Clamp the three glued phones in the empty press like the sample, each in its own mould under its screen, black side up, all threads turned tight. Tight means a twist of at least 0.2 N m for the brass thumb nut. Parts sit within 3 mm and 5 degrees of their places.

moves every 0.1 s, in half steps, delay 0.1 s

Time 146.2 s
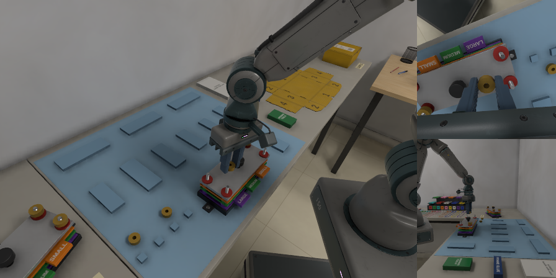C539 R521607354500600500432500426025e584488342

R495502451501408502500
R496502464501432502500
R499500480500464500500
hold
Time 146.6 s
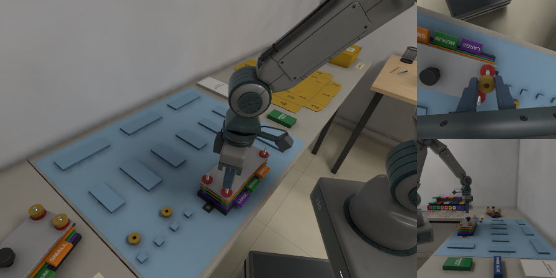C539 R520607347499600501475500403025e584488341

R500500500500498500500
hold
hold
R501510502
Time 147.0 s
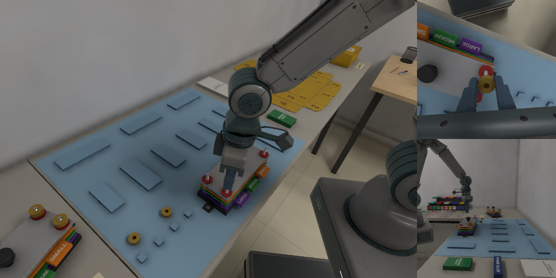C539 R520607346499600500478500403025e584488341

R501520502e483504499
R500524500e480506498
R499522498
R500522500
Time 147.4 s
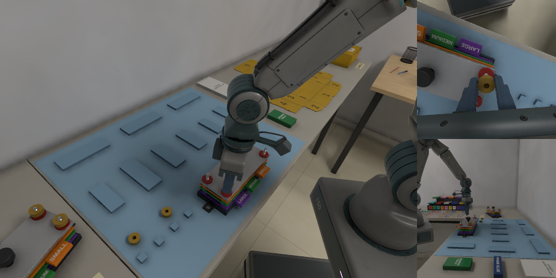C539 R520612346499600501477500403025e581489341

R500520500
R500512500
R500504500
hold
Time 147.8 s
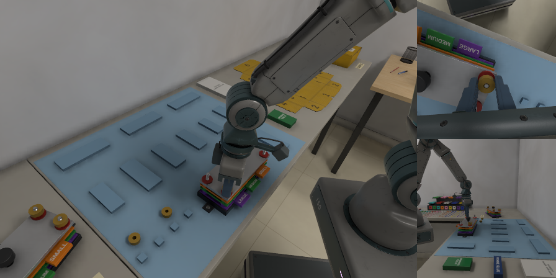C539 R520614347499600500477500403025e579490342

hold
R500502500500550500500
R500502500499600498500
R500500500499626498500
R500500500500628500500
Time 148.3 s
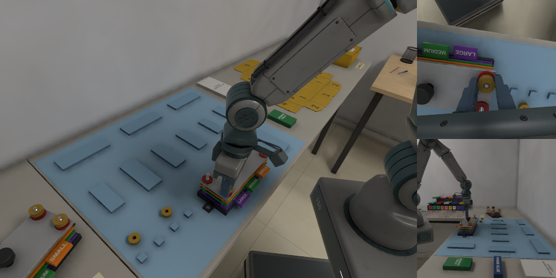C539 R520614347500600500447500415025e578490341

R500500500500628500500
R500500500500628500500
R500500500500628500500
R500500500500626500500
